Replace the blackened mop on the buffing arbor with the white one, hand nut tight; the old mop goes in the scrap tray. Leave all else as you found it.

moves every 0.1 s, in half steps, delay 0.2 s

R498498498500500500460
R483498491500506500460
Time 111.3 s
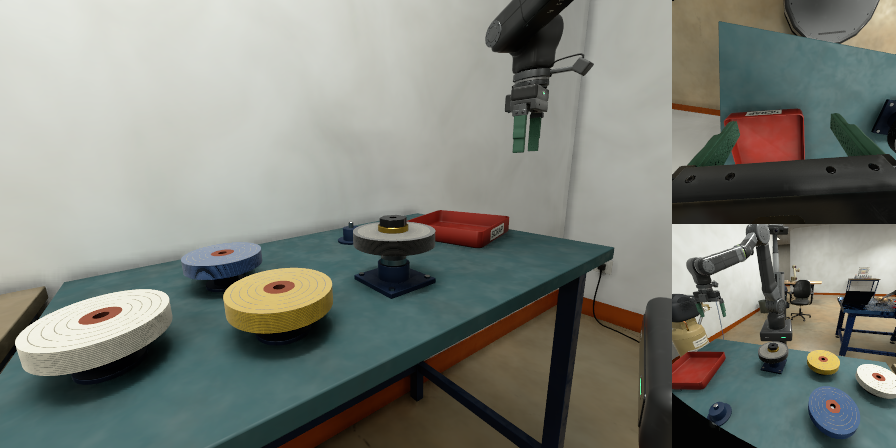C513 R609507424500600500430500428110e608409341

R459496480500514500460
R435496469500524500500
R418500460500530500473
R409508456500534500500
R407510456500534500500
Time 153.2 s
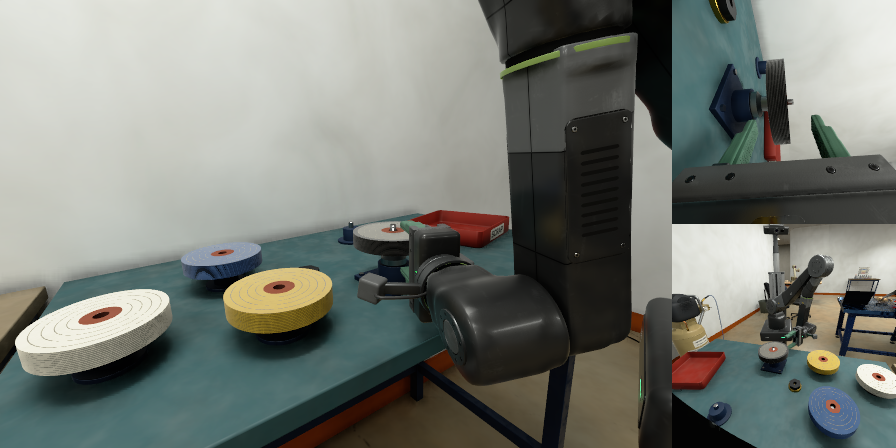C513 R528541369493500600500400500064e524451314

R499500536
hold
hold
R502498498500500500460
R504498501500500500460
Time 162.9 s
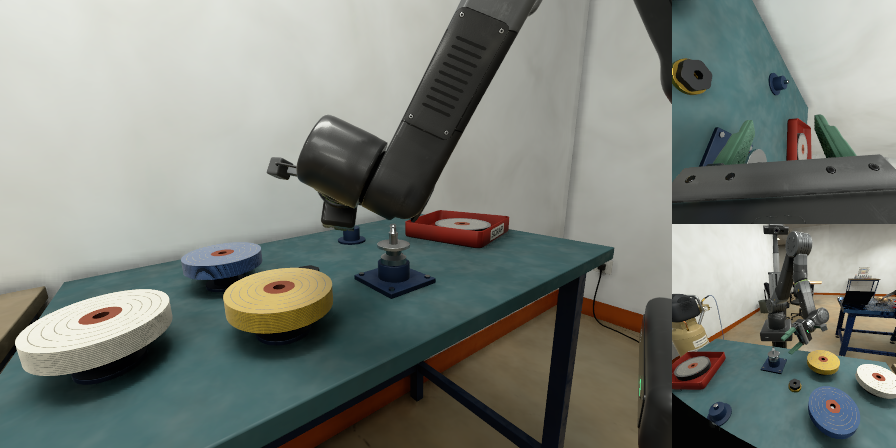C513 R502525382497534594516407534072e548427320

R424496416511462498500
R426496417509462498500
R427498415509462498500
R425500414511462498500
R425500414511462498500
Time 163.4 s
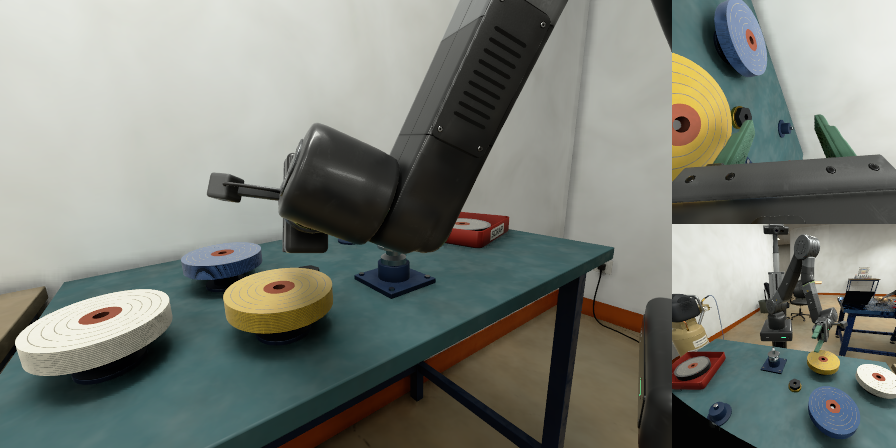C513 R481524359466525591503404528072e544430309

R427500415509464498500
R427500413509462498500
R425504412511462498500
R427508415511464498500
R437516425509468498500
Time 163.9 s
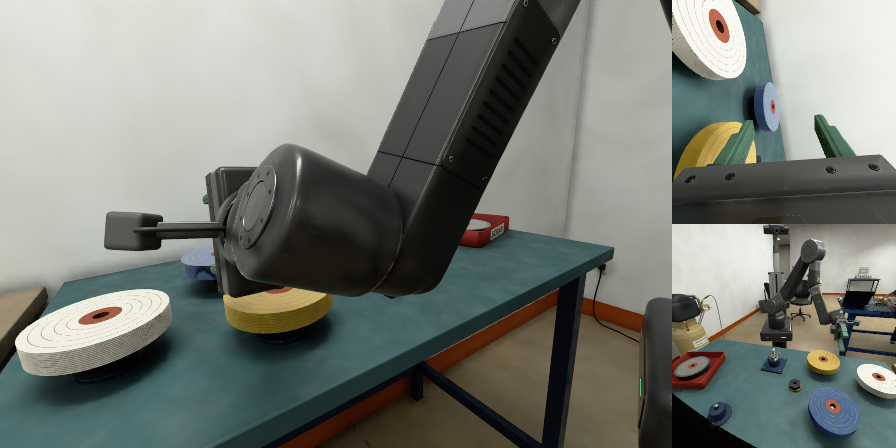C513 R463525337440520578493402519072e540434303

R450520440506474499500
R471512468504484501500
R492504490
R502498502500498500500
hold
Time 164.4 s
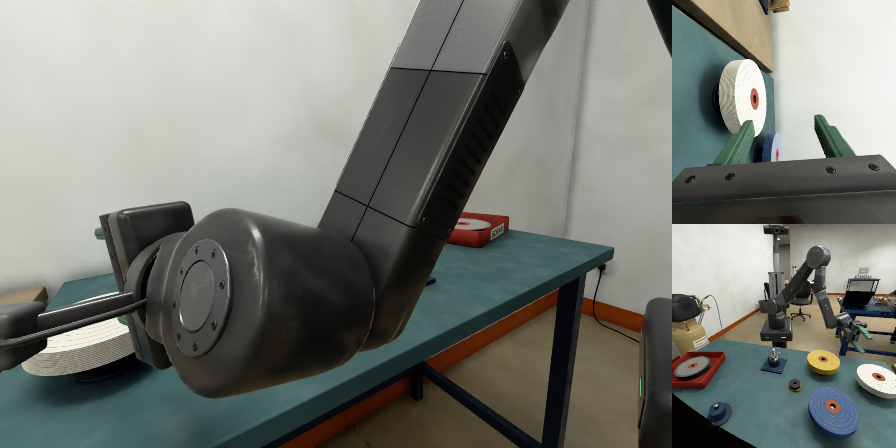C513 R448529319422515561488401509072e534440300

R502502502
R502520502
R502544502
R499558504
R495558507
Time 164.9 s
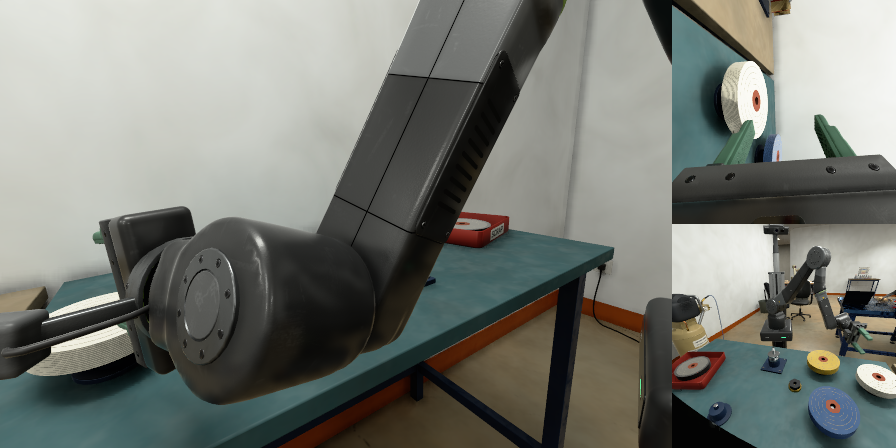C513 R448532320422516561488401510072e531443300

R487554514
R478546520
R468532529
R461520535
R456510536
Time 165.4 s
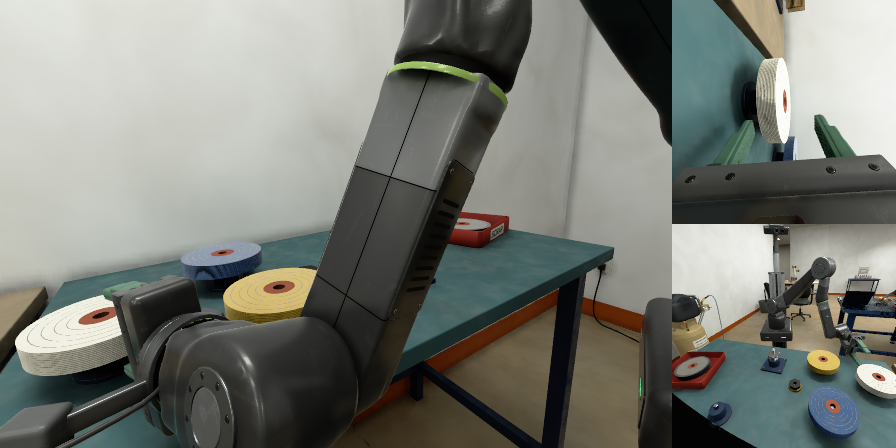C513 R443547323422515561488401509072e522455303

R461502533
R478498520
hold
hold
R502498498500500500460
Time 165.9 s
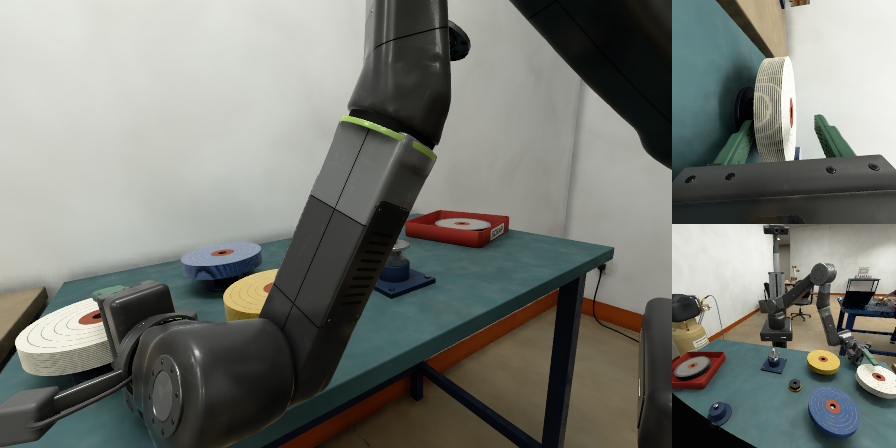C513 R434549331422515561488401510072e520459308

R502498498500500500460
R502498500500500500460
hold
hold
R502498498500500500460
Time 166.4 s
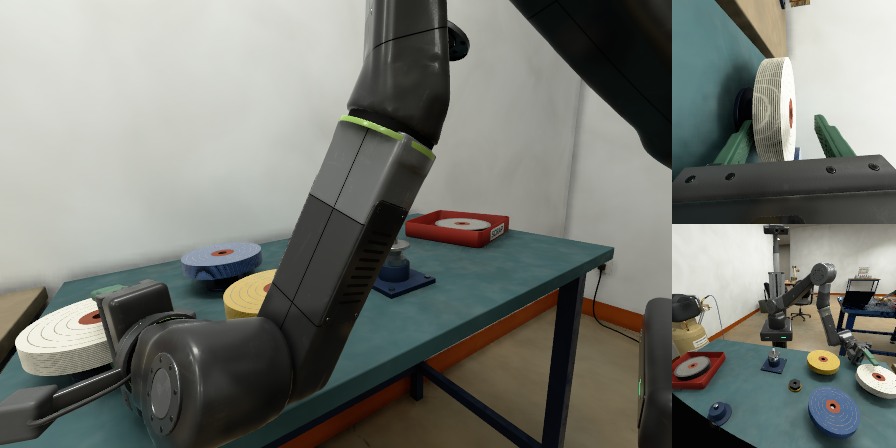C513 R434549331422516561488401510053e520459308

R502498498500500500468
hold
hold
hold
hold
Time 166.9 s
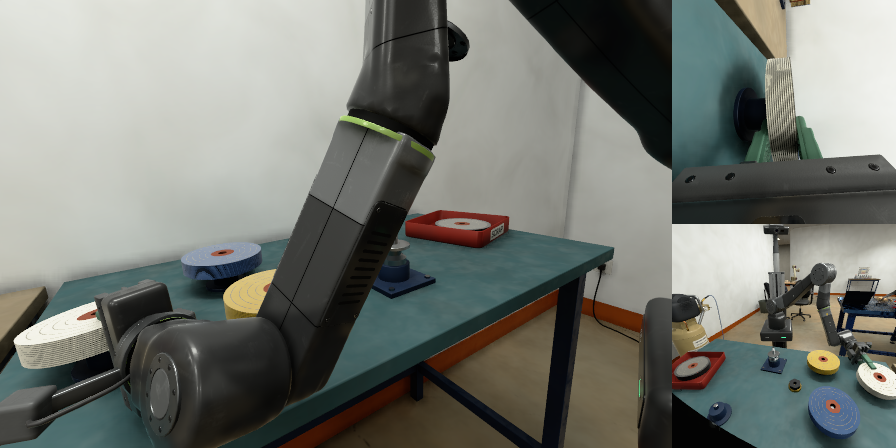C513 R434549331422515561488401509026e520459308

hold
R504476501
R506454501
R522440510500504502500
R543444522502510502500
R566452537504518503500
R583462544506522503500
R595470549506524503500
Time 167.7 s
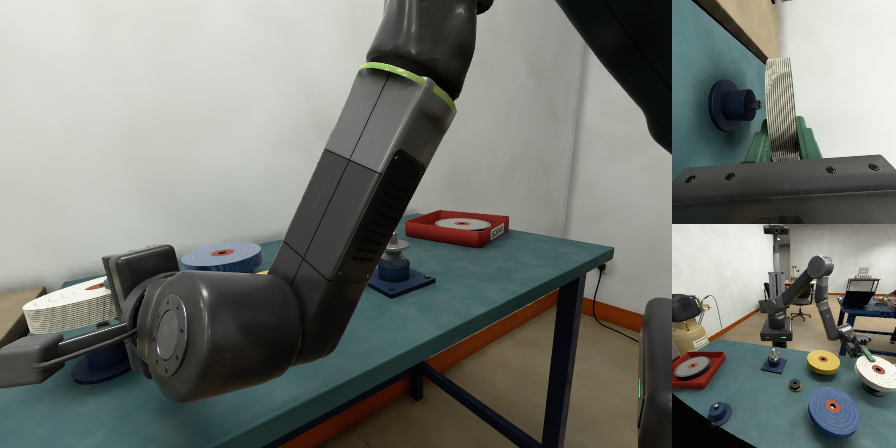C513 R440537334425515565488401510026e527447308

R596474551506526503500
R598476553505526505500
R598480551505526505500
R598482551506526503500
R598482551506526503500
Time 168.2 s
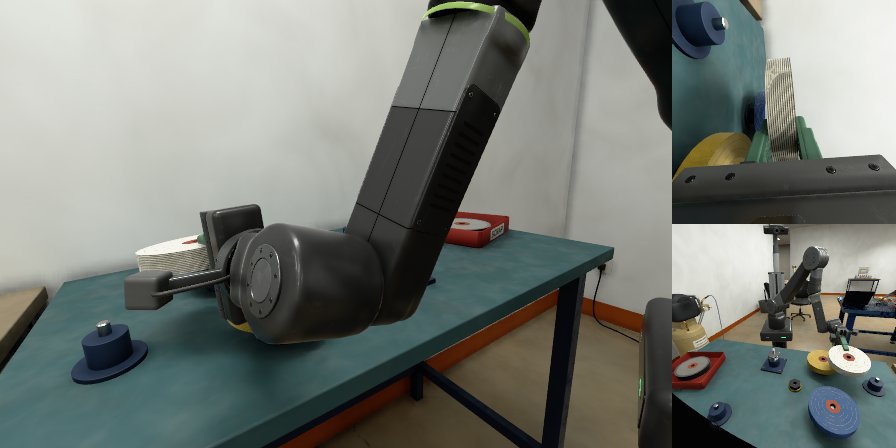C513 R465530347441511580493401508026e534440310

R600484552506526503500
R600488552506526503500
R600488552506526503500
R600490552506526503500
R600492550506526503500
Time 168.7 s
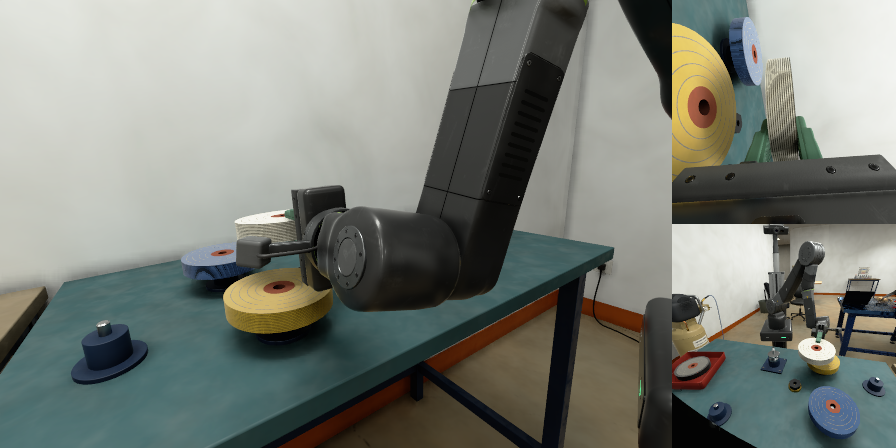C513 R491527361461506592496400505026e538436313

R600496550506526503500
R600498550506528503500
R597504547506526503500
R582514540504522503500
R563520530504516501500
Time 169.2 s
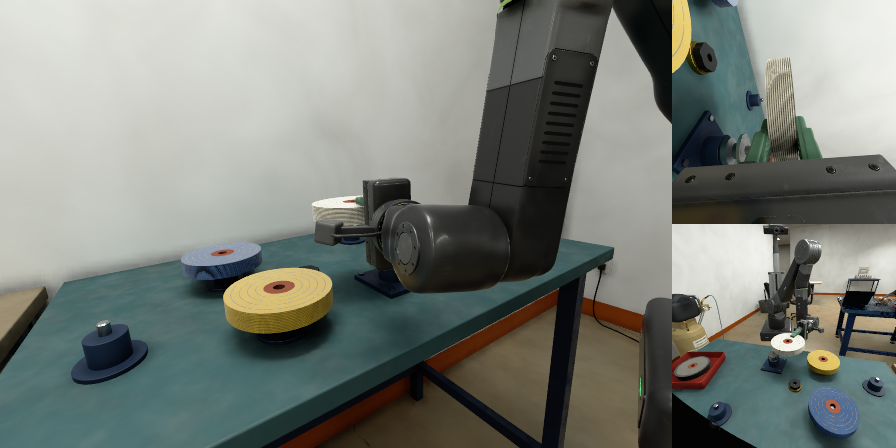C513 R517526374483502599499400502026e538436320

R536516515502510500500
hold
R504500501
R502498500
hold
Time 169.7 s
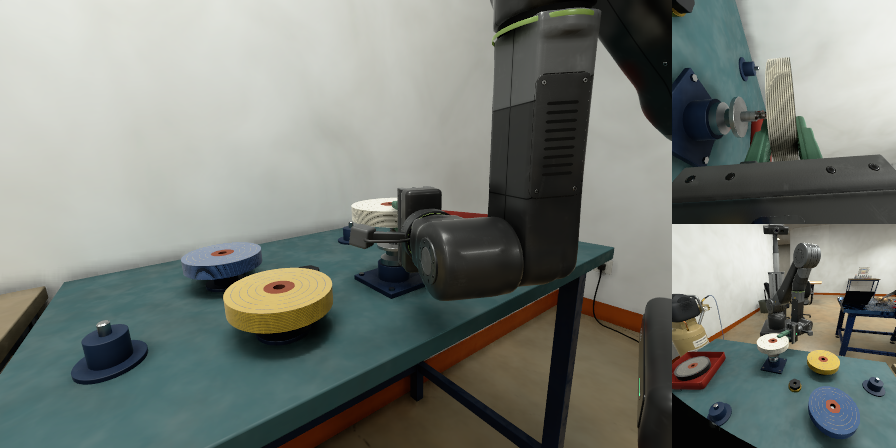C513 R528529379493500600500400500026e535439323

hold
R502508500
R504518503
R504520503
R502518500
R502518500
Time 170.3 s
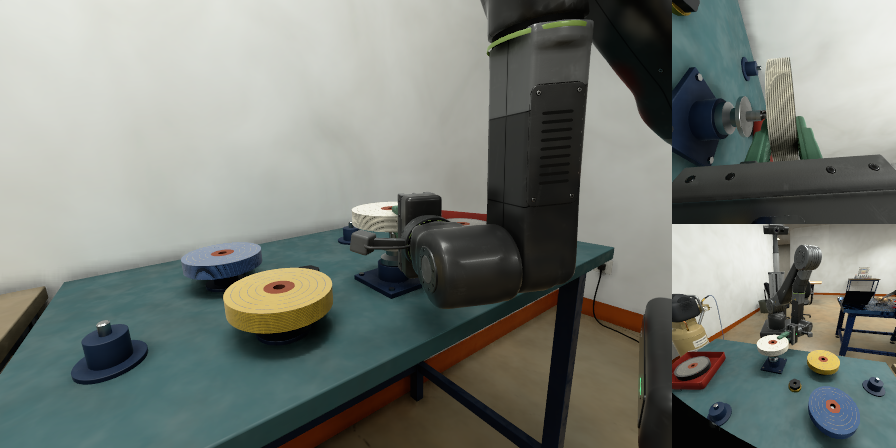C513 R528533379493500600500400500026e532442324

R502518500
R504516501
R504516499
R502516498
R502518500
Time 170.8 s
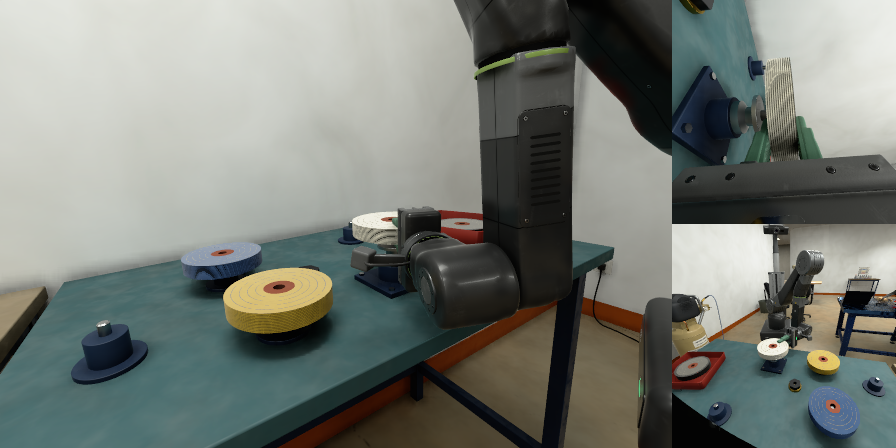C513 R528538379493500600500400500026e528448325

R502516500
R502516500
R502508500
hold
hold
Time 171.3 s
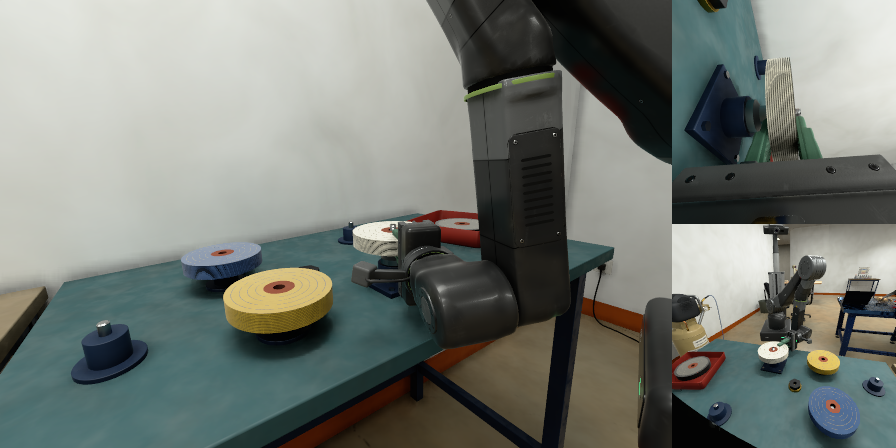C513 R528542379493500600500400500026e525452325

R502502500500500500538
hold
hold
hold
hold
hold
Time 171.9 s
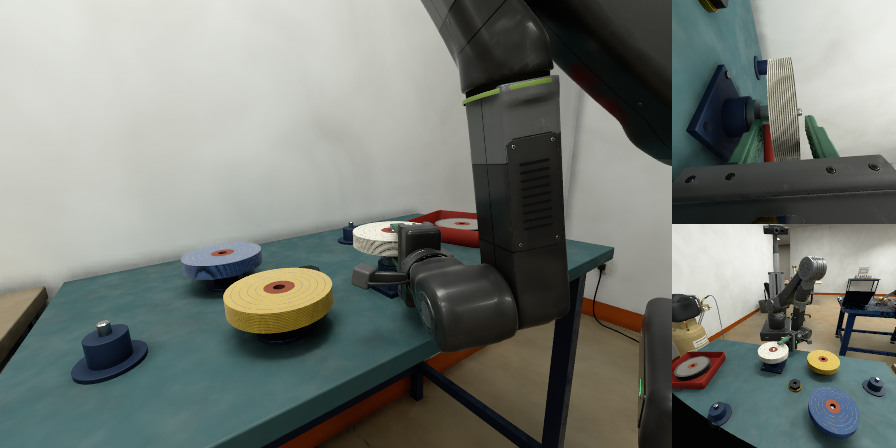C513 R528542379493499600500400499064e524453325

R504496480
R506496446
R509482422
R507456420
R507442442493504503500
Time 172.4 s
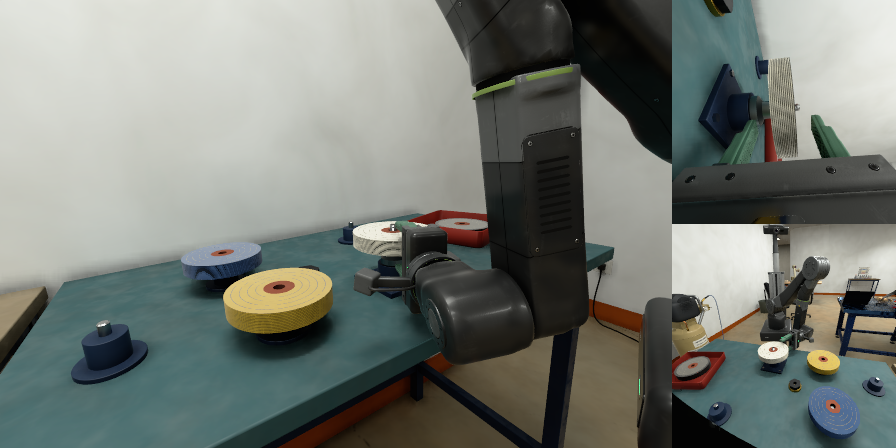C513 R529541370493500600500400500064e524451312

R504446476484508507500
R500458502475514512500
R493472513471518515500
R484480517470518517500
R480486521470518517500
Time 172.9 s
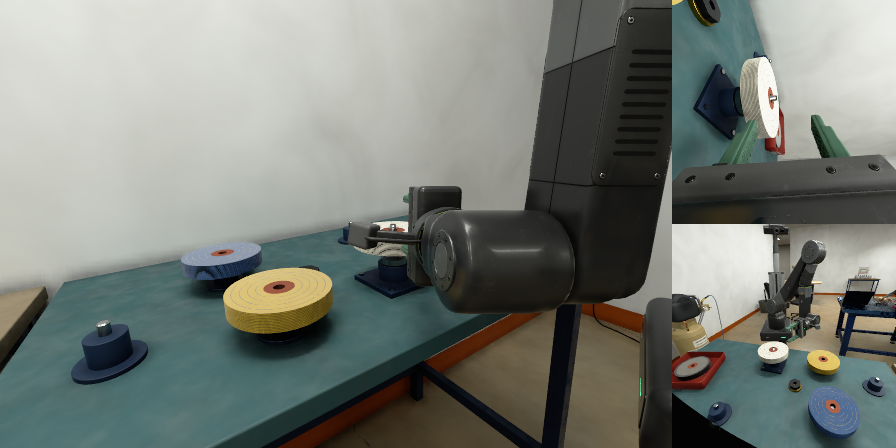C513 R529529363502516599508402516064e543431305

R475490524469516514500
R470494527469516514500
R466498530470518517500
R463500534470518517500
R459504535468516516500
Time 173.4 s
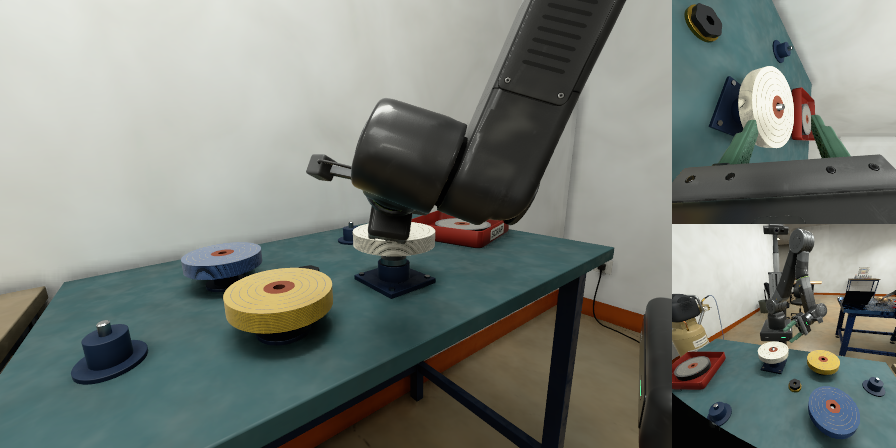C513 R521526370513544589527412539064e556421312

R457508535468516516500
R456510536471518515500
R454514536471518515500
R452516536470516517500
R454518536470516517500
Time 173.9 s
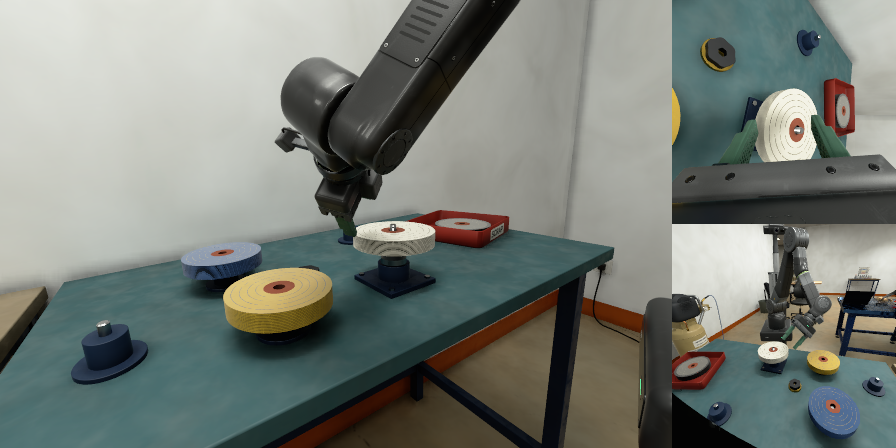C513 R509529380518569570546431556064e556421320

R457520535468518516500
R457524533468518516500
R458526529470516517500
R460526527471516515500
R465528524469518514500
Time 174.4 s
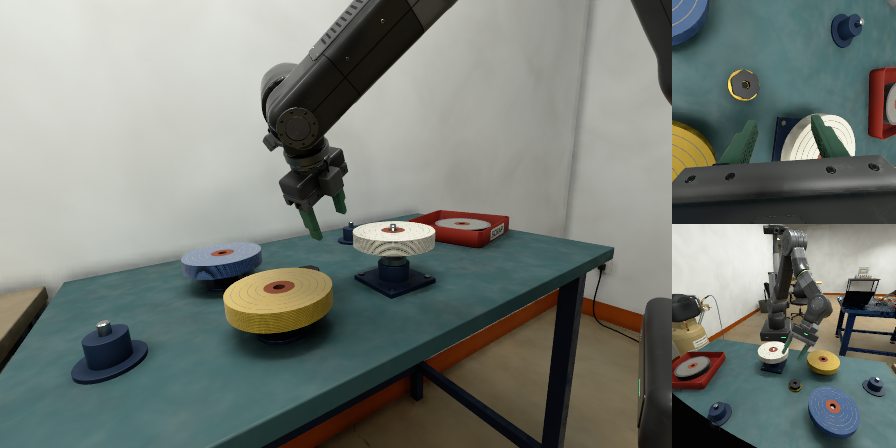C513 R496536389516588544565457563064e551427330

R468530520468518516500
R473532515470518517500
R478532510470518517500
R483532505471516515500
R489530502473514515500
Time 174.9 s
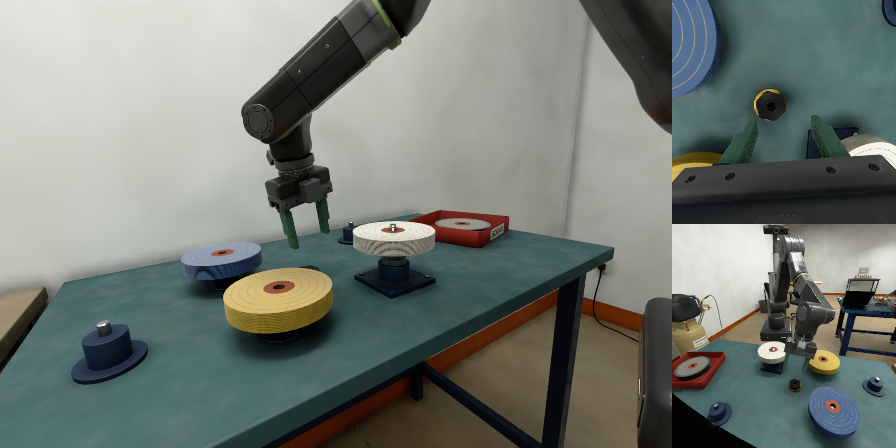C513 R487544394507599515579485559064e545434341

R496522499479512512500
hold
R502500498
hold
hold
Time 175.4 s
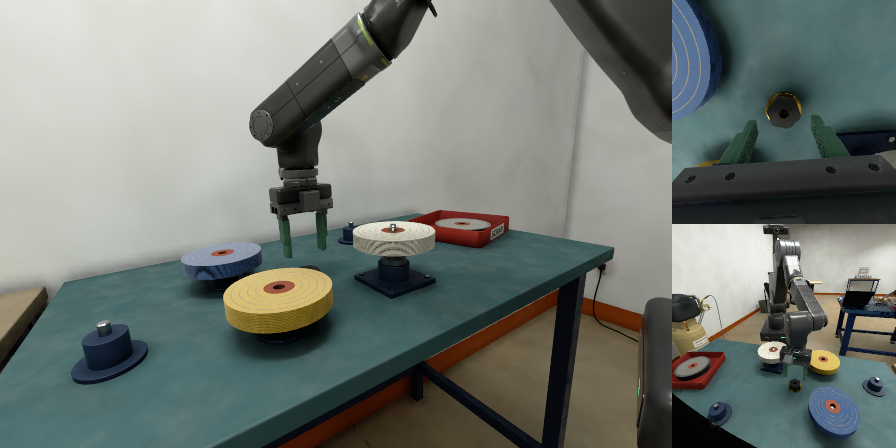C513 R485549394500600501585500553064e544437346

R502526498
R502550498
R502558500
R502546500
R502526498
hold
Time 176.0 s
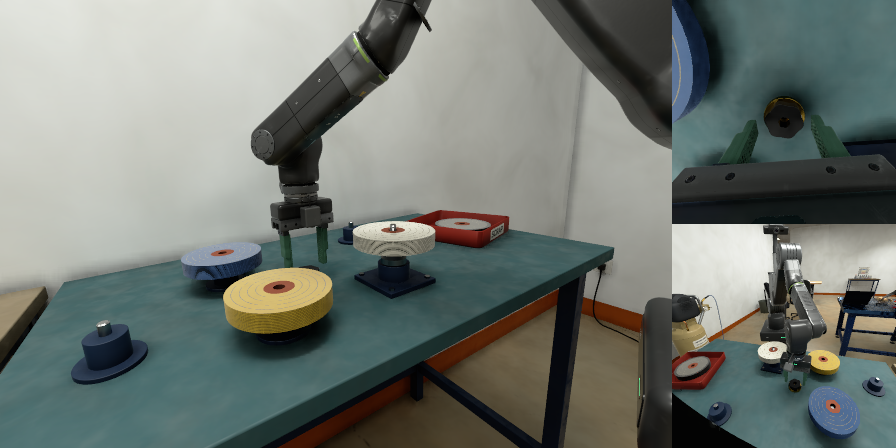C513 R485559394500600501585500553064e540442348

hold
R502496500500502500460
R502498500500502500460
R502498500500500500460
hold
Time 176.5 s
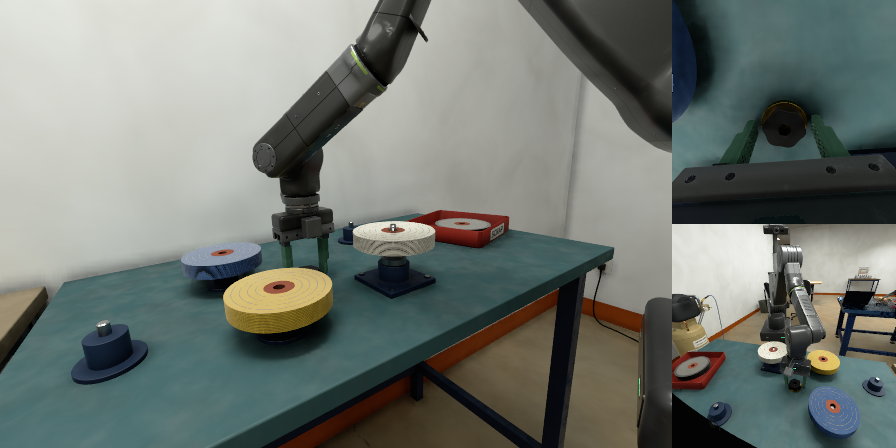C513 R485561394500600501585500553064e540442348

R502498500500500500460
R502498500500500500490
R502498500500500500490
R502498500500500502490
hold
R502498498500500500500
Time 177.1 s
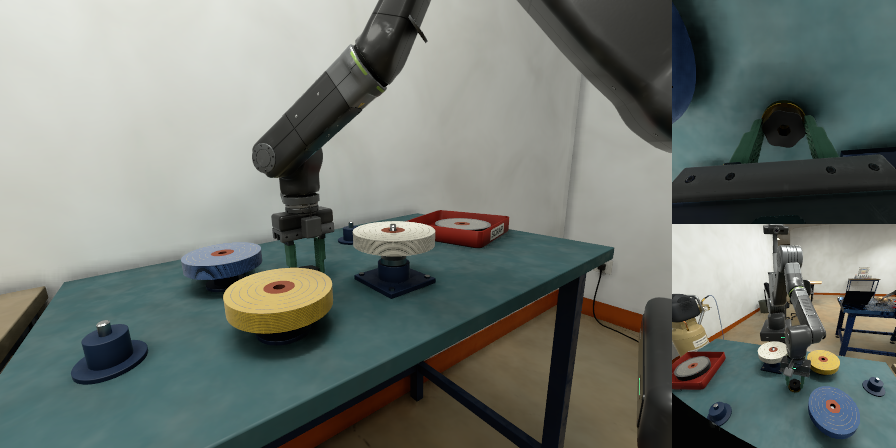C513 R485561394500600500585500553048e540442349

hold
hold
hold
R502466500
R504432499500498500500
R517406497500496500500
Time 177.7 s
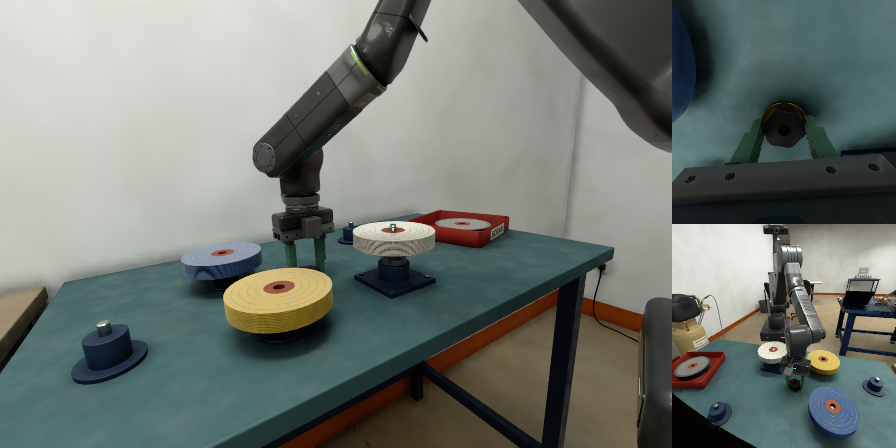C513 R486561394500600500585500553048e541441348

R534400494500496500500
R554404494500494500500
R571418491500494500500
R588436488500494500500
R598454486500494500500
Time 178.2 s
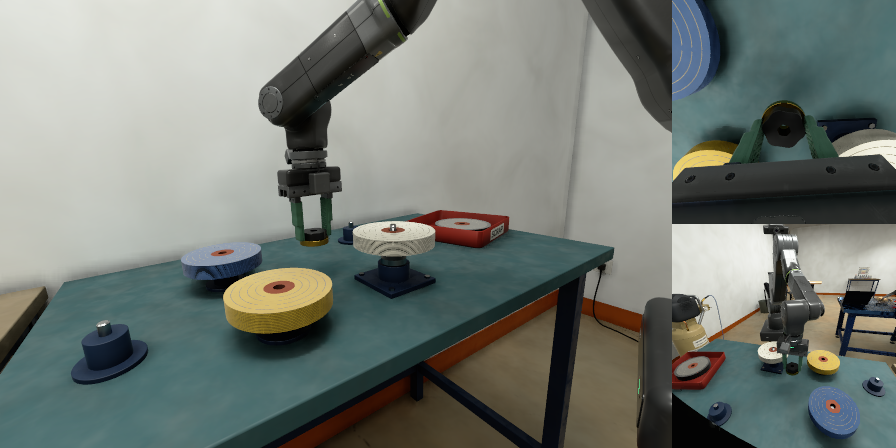C513 R492539393500600501583500556048e552429343

R605472485498494500500
R607488486498494498500
R594504487500492498500
R573512490500490500500
R540510493
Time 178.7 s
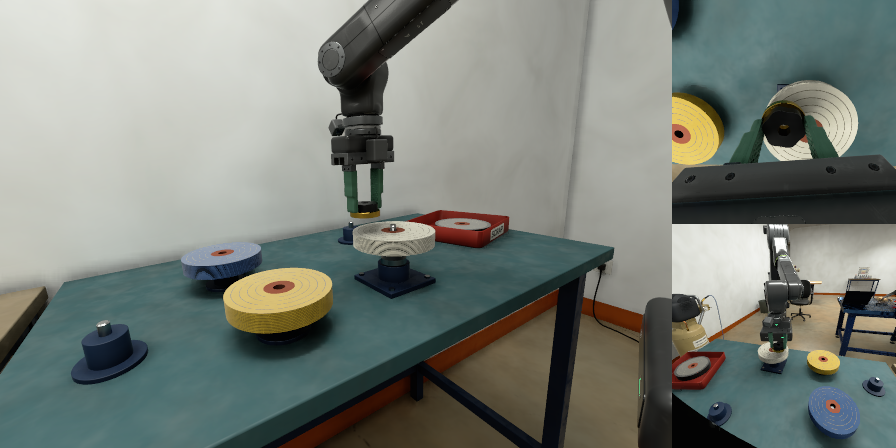C513 R520529389500600500579500561048e575415336

R515502497
hold
hold
R500506500
R500514500
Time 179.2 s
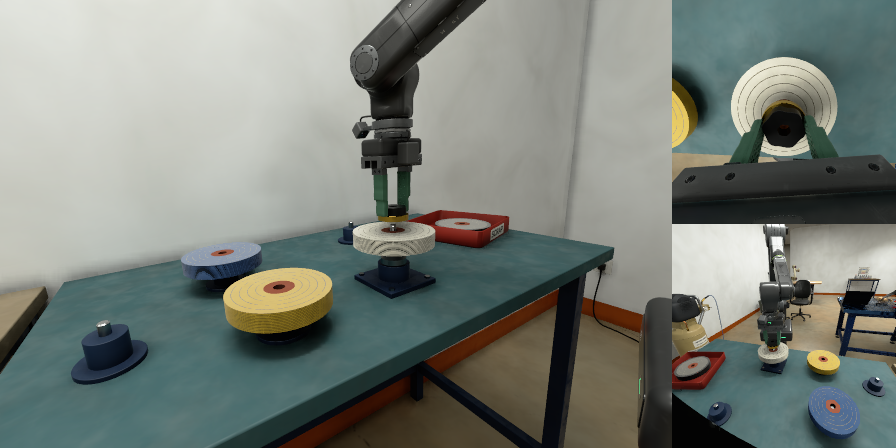C513 R527531388500600500577500564048e577414336

R500516500
R502512500
R502506500
hold
hold
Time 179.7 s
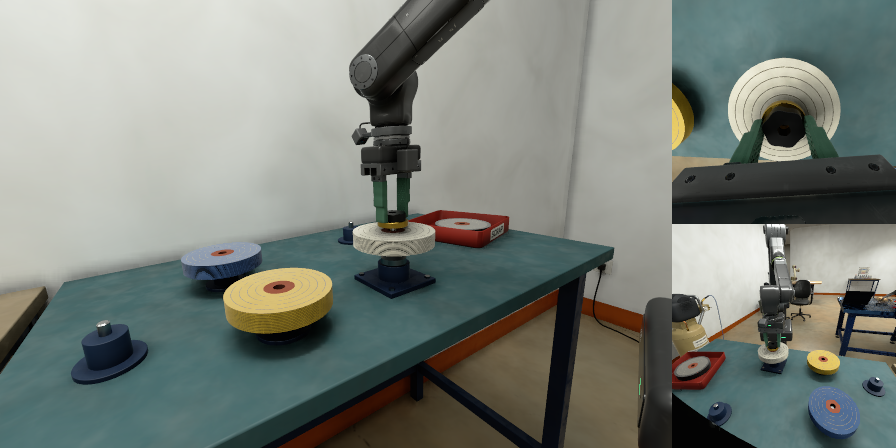C513 R528534388500600500577500564048e575415337

R500500500502546500500
R500500500500590500500
R500500500500608500500
R500500500500610500500
R500500500500612500500
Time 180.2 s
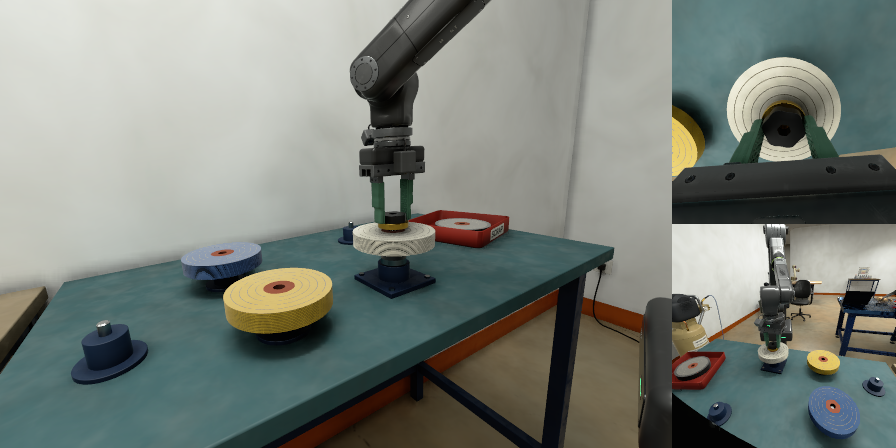C513 R528534388500600500596500526048e575415337

R500500500500610500500
R500500500500610500500
R500500500500610500500
R500500500500612500500
R498500500500612500500
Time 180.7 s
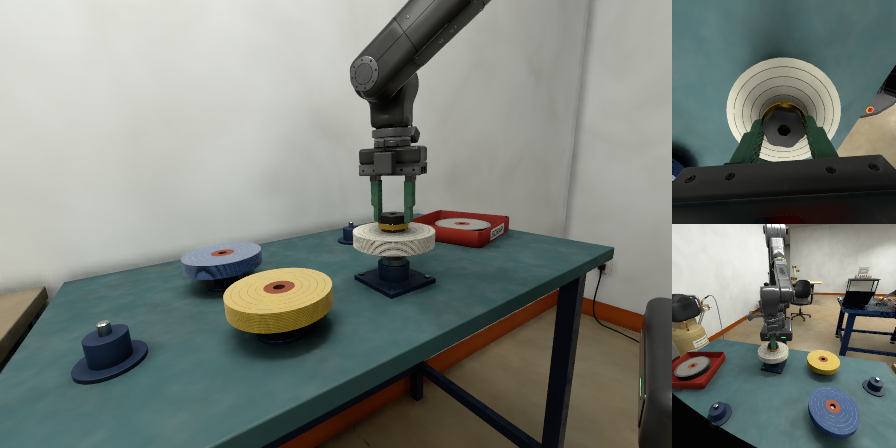C513 R528534388500600500573500431048e575415337

R498500500500610500500
R498500500500610500500
R498500500500610500500
R498498500500610500500
R498498502500610500500
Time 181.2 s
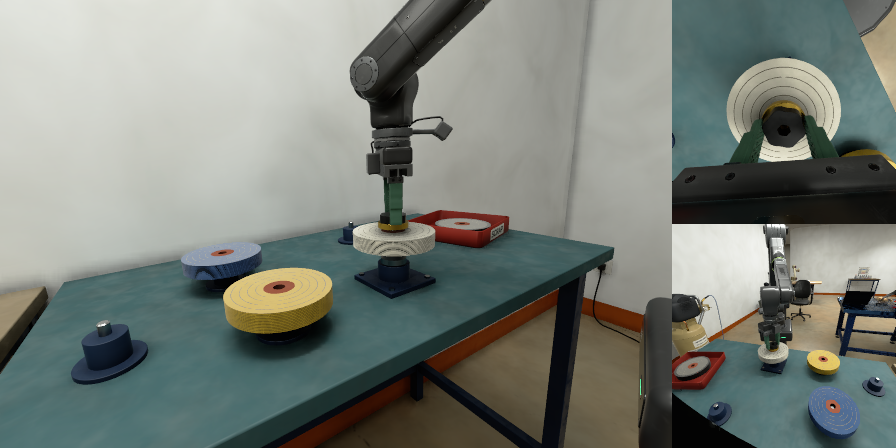C513 R528534388500600500478500402048e575415337

R498498502500610500500
R498498502500612500500
R498498502500612500500
R498498502500610500500
R498498502500610500500
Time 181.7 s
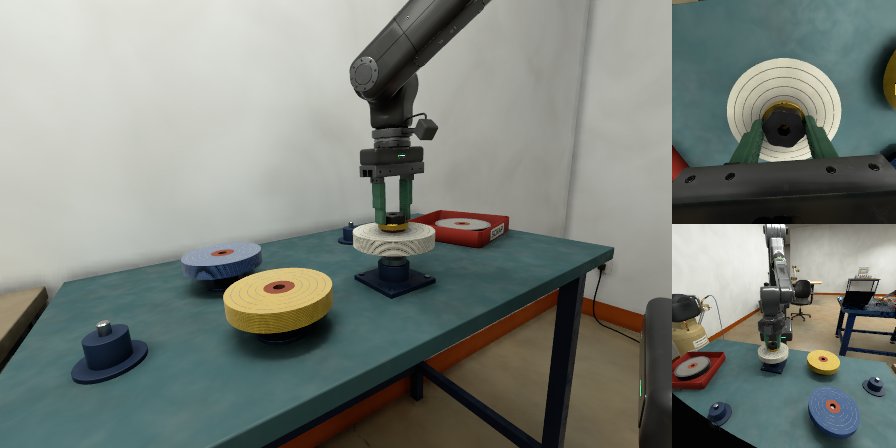C513 R528534388500600500405500468048e575415337

R498498502500610500500
R498498502500610500500
R498498502500610500500
R498498502500612500500
R498498502500612500500
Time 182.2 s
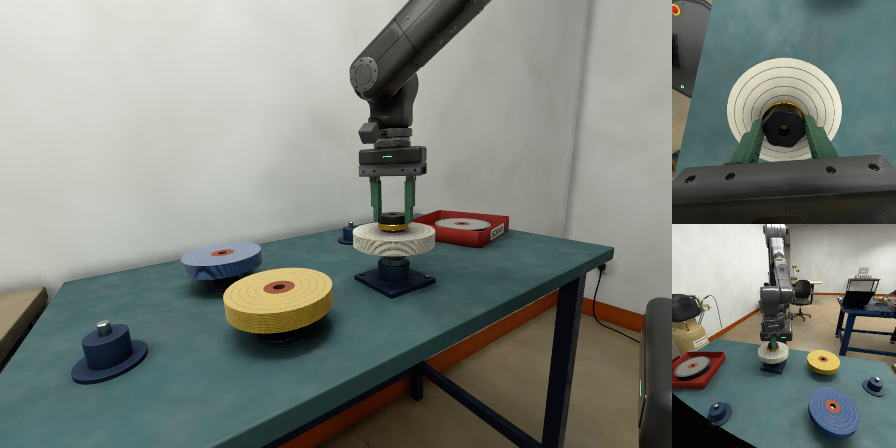C513 R528534388500600500423500564048e575415337

R500498502500610500500
R500498502500610500500
R500498502500604500515
R498498502500566500510
hold
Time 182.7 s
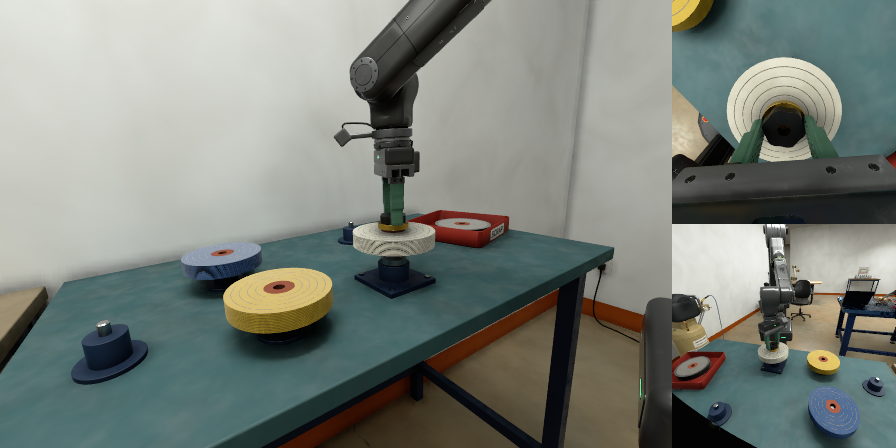C513 R528534388500600500515500599048e575415337

hold
R502500498500500500500
hold
hold
hold
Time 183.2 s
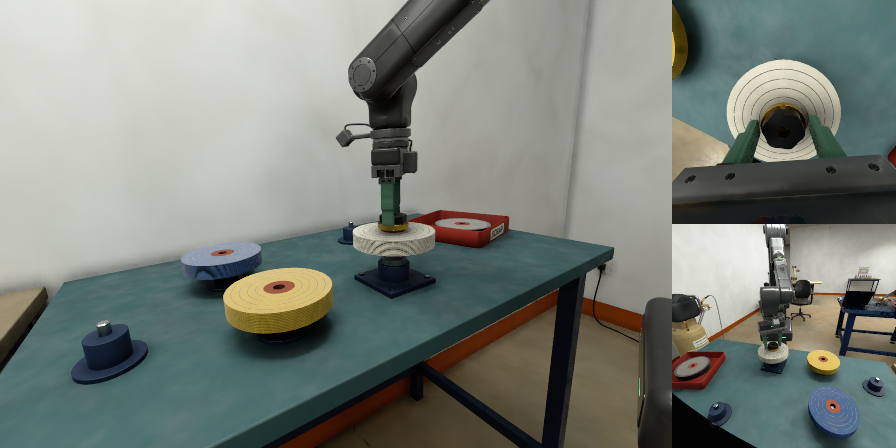C513 R527534388500600500534500594058e575415337

R502498498500454500500
R502498498500410500500
R502498498500394500500
R500498498500392500500
R500500498500392500500
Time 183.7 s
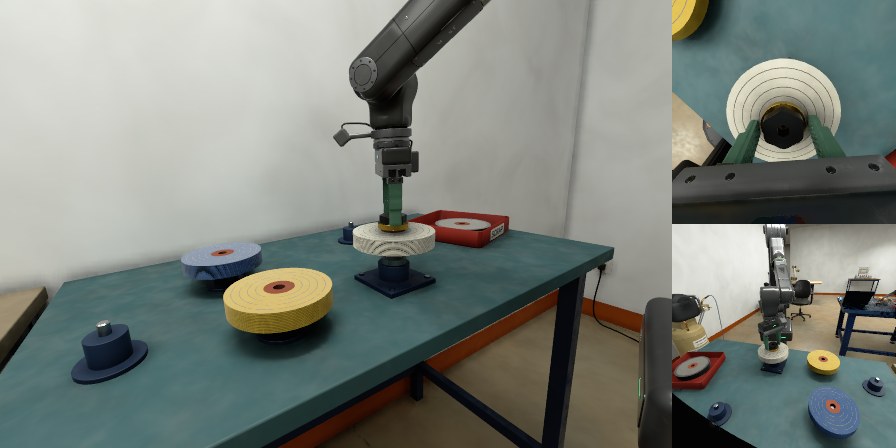C513 R527534388500600500482500598058e575415337

R502500500500392500500
R502498500500392500500
R502498498500392502500
R502498498500392500500
R502498498500392500500
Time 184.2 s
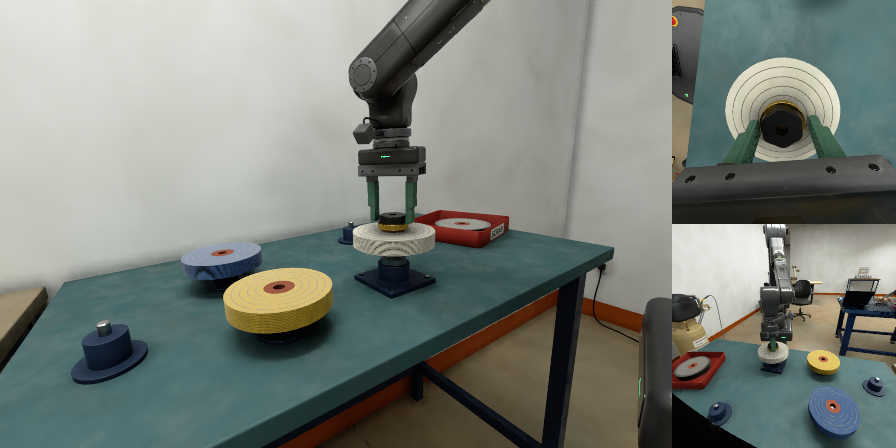C513 R527534388500600500407500537058e575415337

R500500498500392500500
R502500500500392500500
R502498500500392500500
R502498498500392500500
R502498498500392500500
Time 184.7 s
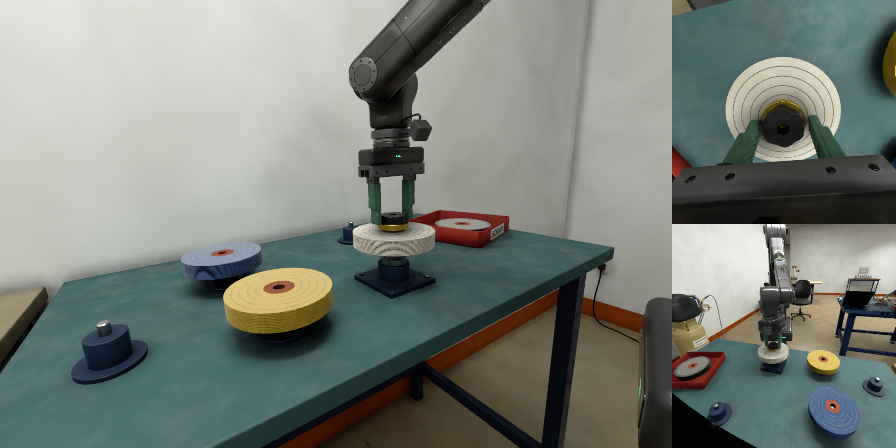C513 R527534388500600500419500441058e575415337

R502500498500392500500
R500500500500392500500
R500500498500392500500
R502498498500392500500
R502498498500392500500
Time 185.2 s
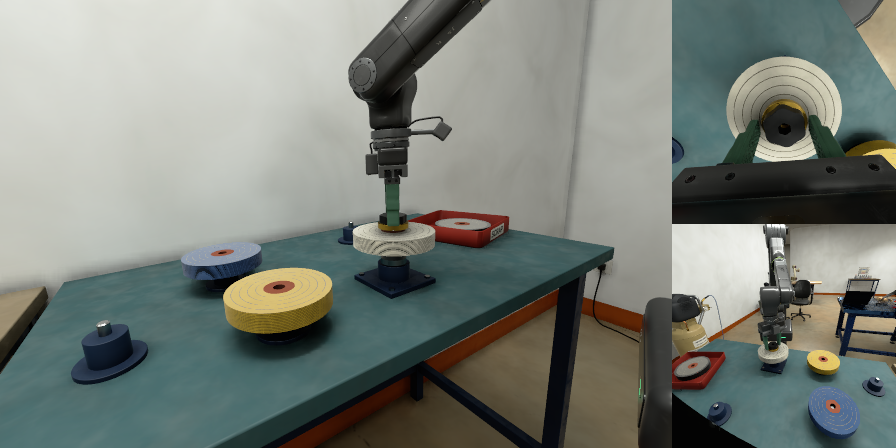C513 R527535388500600500507500400058e575415337

R502498500500392500500
R502498500500392500500
R502498500500394500500
R502498498500394500500
R500500498500392502500
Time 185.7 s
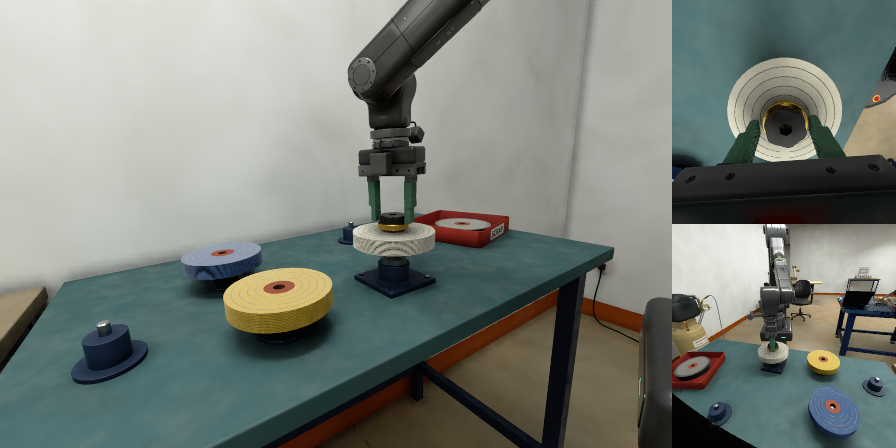C513 R527534388501600500588499453058e575415337

R500500498500398502500
R502498500502436500500
R502498498
hold
R502498500500500500460
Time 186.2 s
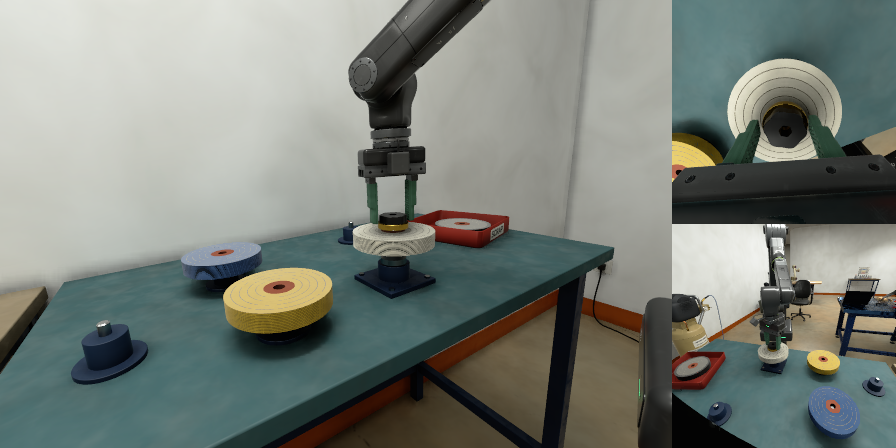C513 R527534388500600501598500520058e575415337

R502498500500500500460
R502500498500500500460
R498500498500500502460
R500500498500508502490
R500500498500546502490
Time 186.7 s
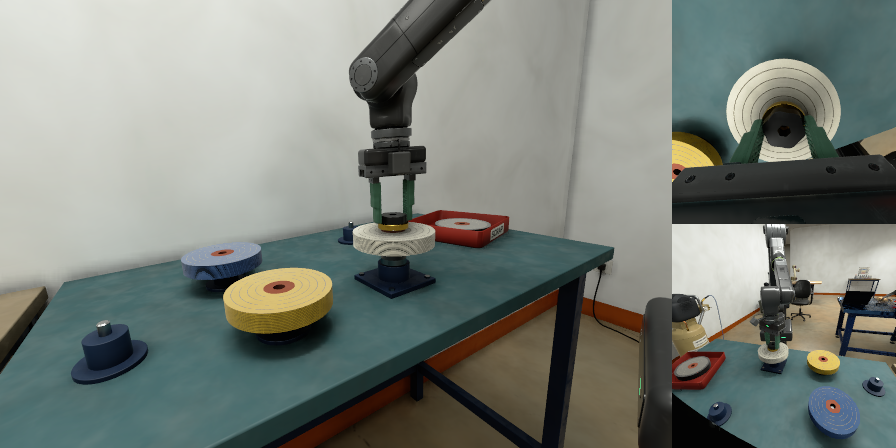C513 R528534388501600501598499520048e575415337

R500500498500586502490
R498500498500604502500
R498500498500608502500
R498500498500610502500
R498500498500610502500
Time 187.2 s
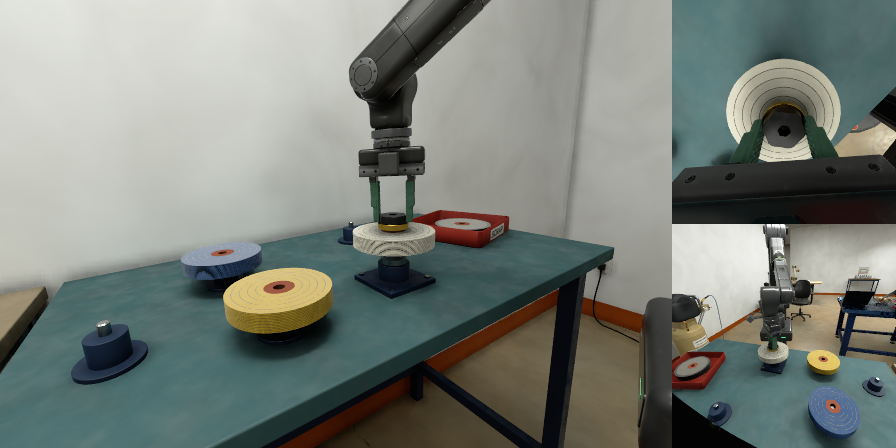C513 R528534388501600500587499450048e575415337

R496500499502608500500
R496500499502608500500
R496500499502610500500
R496500499502610502500
R496500501502610500500
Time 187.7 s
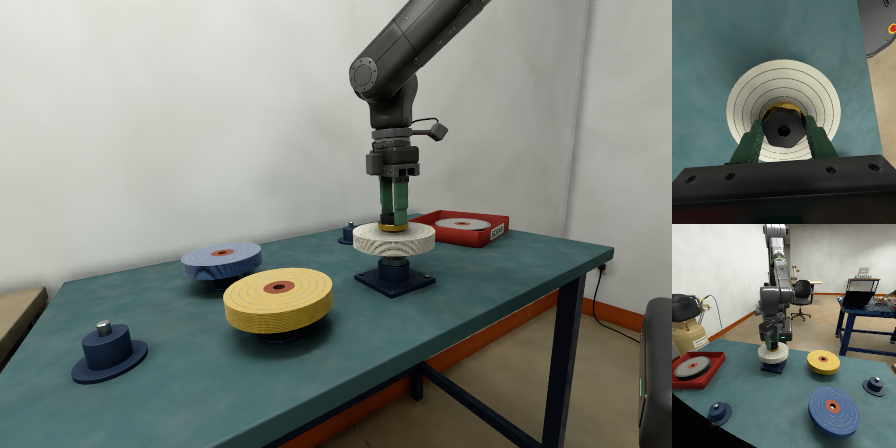C513 R528534388501600499504499400048e575415337

R496500501502608500500
R496500501502608500500
R496500501502610500500
R497500504502610500500
R497500504502608500500
